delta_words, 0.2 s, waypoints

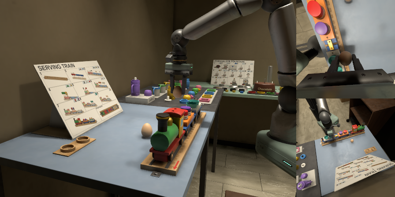R 132 172 992, -1 100 0, -88 -1 48, 40. Camera 318, 0 20 98, 100 -1 0

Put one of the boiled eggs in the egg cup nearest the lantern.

R right 45 up 16 away 32 tipright 1 close 4
